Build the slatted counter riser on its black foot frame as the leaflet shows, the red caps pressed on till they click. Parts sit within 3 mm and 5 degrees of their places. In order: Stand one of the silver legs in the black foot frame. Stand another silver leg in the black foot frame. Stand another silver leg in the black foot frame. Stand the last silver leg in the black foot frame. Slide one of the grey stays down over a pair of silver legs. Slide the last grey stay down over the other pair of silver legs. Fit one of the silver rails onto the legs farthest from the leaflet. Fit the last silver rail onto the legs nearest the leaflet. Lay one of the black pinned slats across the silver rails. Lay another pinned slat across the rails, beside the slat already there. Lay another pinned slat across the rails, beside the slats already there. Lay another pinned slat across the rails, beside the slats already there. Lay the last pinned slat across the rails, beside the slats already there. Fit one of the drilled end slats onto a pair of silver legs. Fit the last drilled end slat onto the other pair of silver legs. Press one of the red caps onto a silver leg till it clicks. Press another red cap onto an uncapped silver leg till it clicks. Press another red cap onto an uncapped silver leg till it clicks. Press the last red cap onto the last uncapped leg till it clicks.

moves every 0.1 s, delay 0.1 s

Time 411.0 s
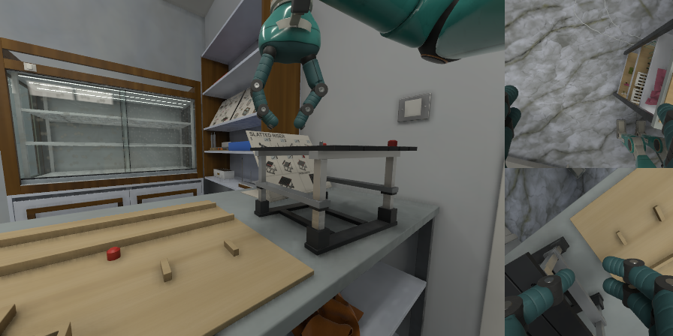C505 R510488319498600501400498499026t500478646i512521647m488521647e582449331 L345457216482597518571500571126t500575645i512426647m488426647e425419226 E454506

R454512477
R454513478
R455515478500499501500
R455516478
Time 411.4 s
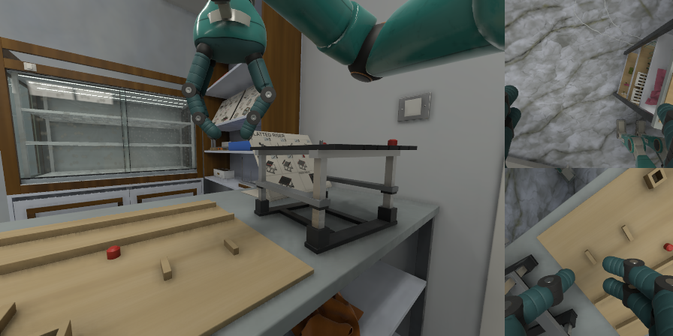C505 R489493309498600501400498498026t500478646i512521647m488521647e555454340 L345457216482597518571500571126t500575645i512426647m488426647e425418226 E454506

R455516477499499500500
R456517478
R456518478500499501500
R457520478
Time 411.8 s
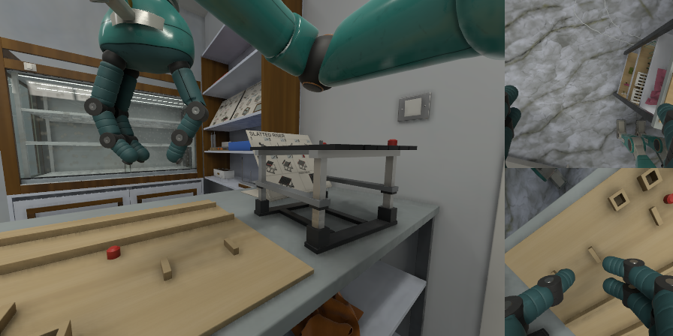C505 R469501299499600500400499496026t500478646i512521647m488521647e531459340 L345457216482597518571500571126t500575645i512426647m488426647e425418226 E454506

R457521479e458508485
R458522479
R459524479500499501500
R460527481
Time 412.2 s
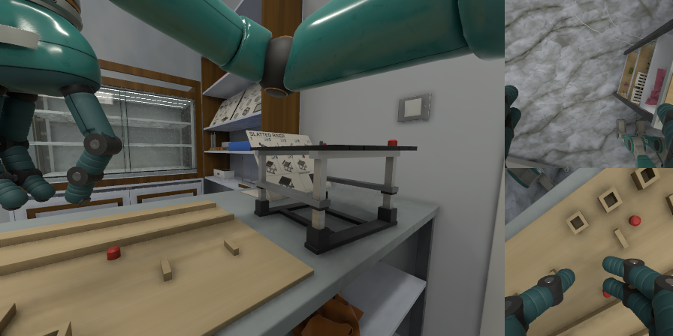C505 R450510290498600501400498496026t500478646i512521647m488521647e511463333 L345457216482597518571500571126t500575645i512426647m488426647e426419226 E454506

R464529483
R471529486
R481525491
R491519496
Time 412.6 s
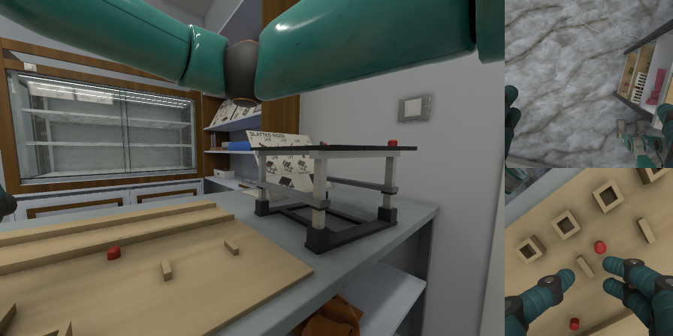C505 R435523282498600500400498495026t500478646i512521647m488521647e497470324 L345457216482597518571500571126t500575645i512426647m488426647e426419226 E454506

R497510499
R499503500
hold
hold
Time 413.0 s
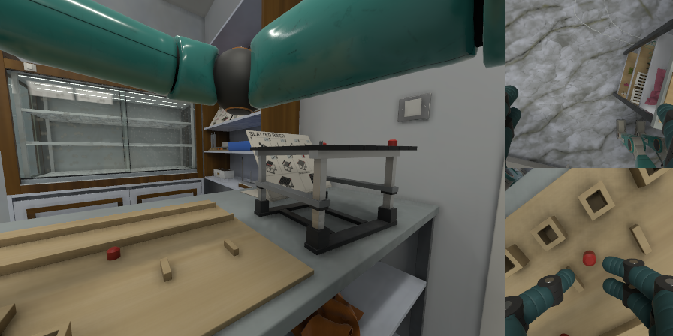C505 R432528281498600500400498495026t500478646i512521647m488521647e495473323 L345457216482597518571500571126t500575645i512426647m488426647e425419226 E454506

R500507501
R500515501
R500520501499499500500
R500521501
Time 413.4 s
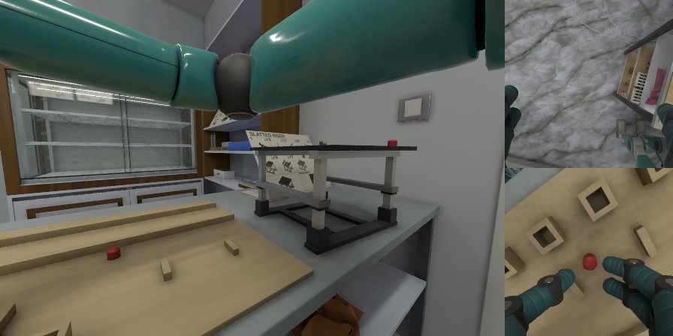C505 R432532281498600500400498494026t500478646i512521647m488521647e495475323 L345457216482597518571500571126t500575645i512426647m488426647e425419226 E454506

R500518501500500500500
R500513500e500504499
R500507499
hold
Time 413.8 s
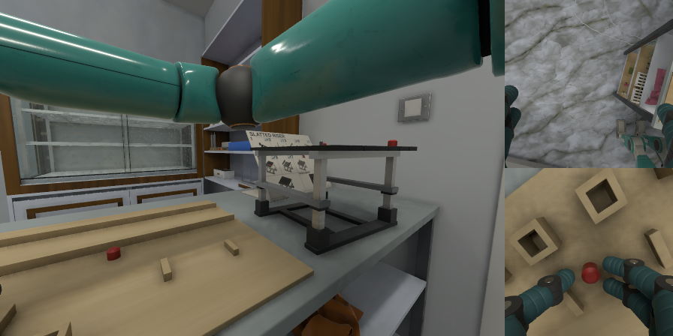C505 R432539281498600500400498494026t500478646i512521647m488521647e496479323 L345457216482597518571500571126t500575645i512426647m488426647e425419226 E454506

R500501500
hold
Rt500505500i500495500m500496500
Rt500506500m500495500
Rt500506500i500495500m500495500
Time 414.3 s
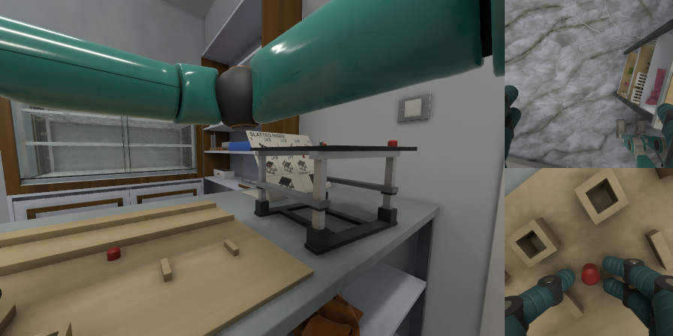C505 R432540281498600500400498494025t500479646i512520647m488520647e496479323 L345458216482597518571500571126t500575645i512426647m488426647e425419226 E454506

Rt500506500i500494500m500495500
Rt500506500i500495500m500495500
Rt500506500i500494500m500495500
Rt500501500i500494500m500499500
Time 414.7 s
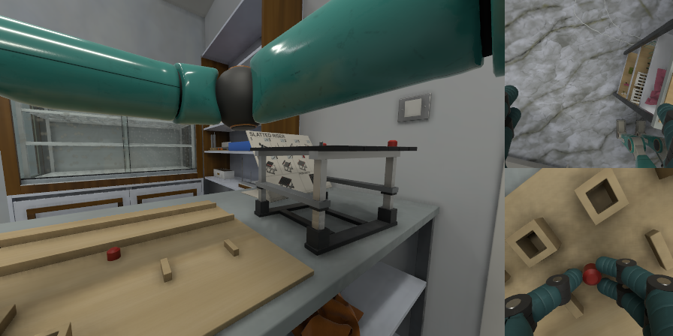C505 R432540281498600500400498494011t500486646i512514647m488515647e496479323 L345458216482597518571500571126t500575645i512426647m488426647e425419226 E454506

R500500501t500504498i500497499m500497499
Rt500507496i500496497m500495497
Rt500510495i500496497m500493497
Rt500507497m500495498
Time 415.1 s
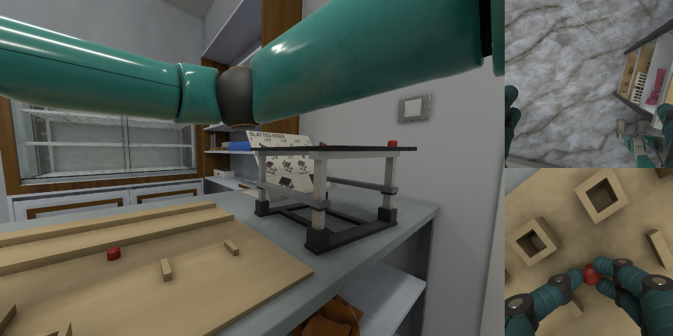C505 R432540281498600500400497494009t500487646i512512647m488514647e496479323 L345458216482597518571500571126t500575645i512426647m488426647e425419226 E454506

hold
Rm500494498
hold
Ri500495498
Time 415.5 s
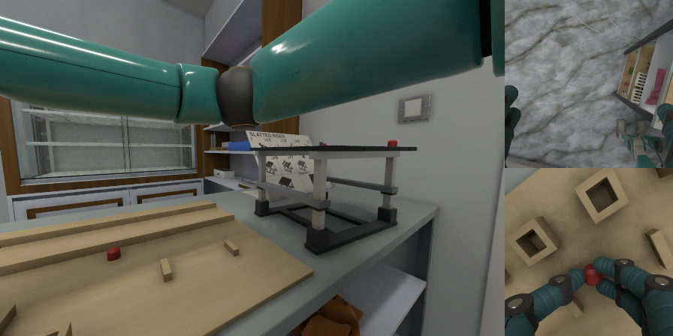C505 R432540281498600500400498494008t500488645i512512646m488514647e496479323 L345458216482597518571500571126t500575645i512426647m488426647e425419226 E454506

Rt500507497
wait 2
Rm500493498
Ri500494498
Rt500508497
hold
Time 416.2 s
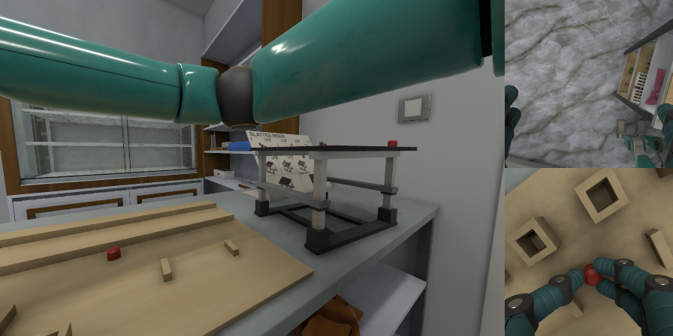C505 R432540281498600500400498494008t500488645i512512646m488514647e496479323 L345458216482597518571500571126t500575645i512426647m488426647e425419226 E454506

Rm500493497
R500498500
R500490500m500492497
R501482501
R505476505
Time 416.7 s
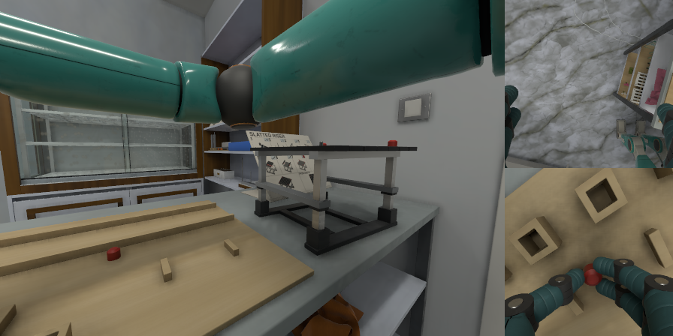C505 R432538281497600500400497494008t500488645i512512646m488514646e496478323 L345458216482597518571500571126t500575645i512426647m488426647e425419226 E454506

R510473512
R518473522
R523473529500501500500
R527474533
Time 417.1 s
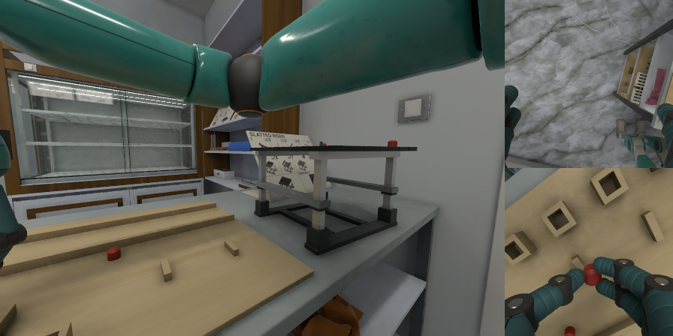C505 R437527287497600500400497494008t500488645i512512646m488514646e501473327 L345458216482597519571500571126t500575645i512426647m488426647e426419226 E454506

R528476534500501499500e534484519
R528477534e535484517
R528478534500501499500
R529479535
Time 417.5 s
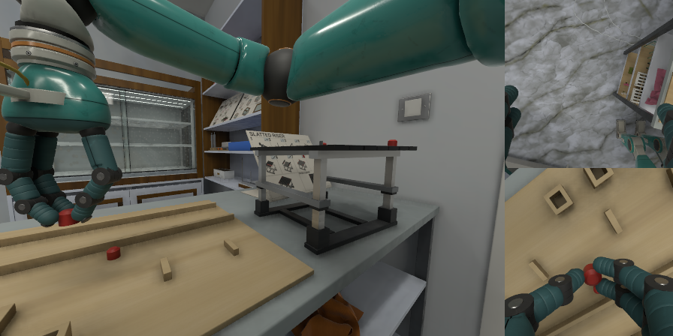C505 R449515301497600500400497496008t500488645i512512646m488514646e516466336 L345457216482597518571500571126t500575645i512426647m488426647e425419226 E454506

R530480536500501499500
R529480536
R529480535500501500500
R529481535
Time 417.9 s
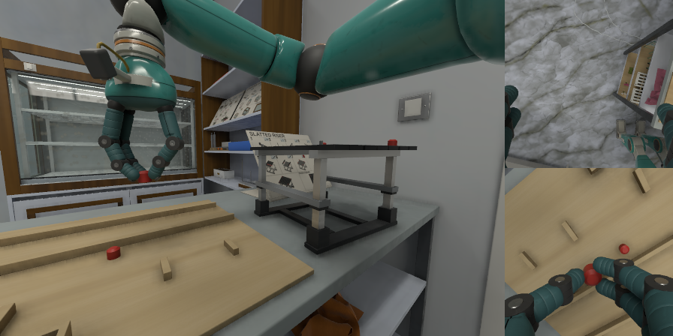C505 R462506317498600500400498497008t500488645i512512646m488514646e533462340 L345457216482597519571500570126t500575645i512426647m488426647e425418226 E454506

R529482536500501499500
R529482536e531488499
R530481536500501500500
R530481536
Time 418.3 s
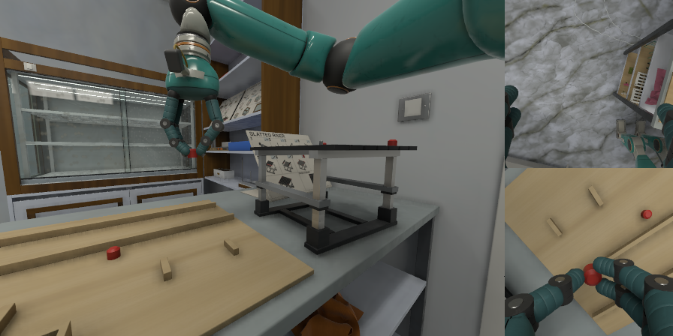C505 R475498333498600500400498499008t500488645i512512646m488514646e548458341 L345457216482597518571500571126t500575645i512426647m488426647e425419226 E454506

R530484537500501499500
R529484537501502499500
R529484536
R530484536
